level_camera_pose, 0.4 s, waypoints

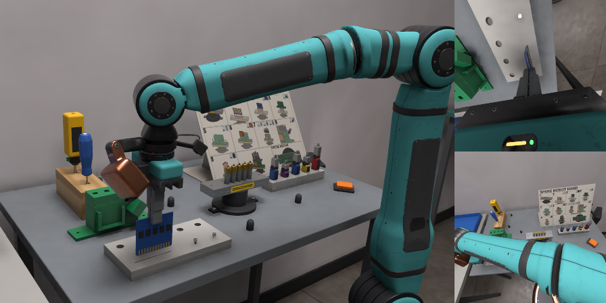R -112 366 763, -1 100 0, 63 0 -78, 1. Camera 474, 2 29 96, 100 -7 0
R472591441499600500563500422001

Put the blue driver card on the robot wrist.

R487568472500600500563500422000
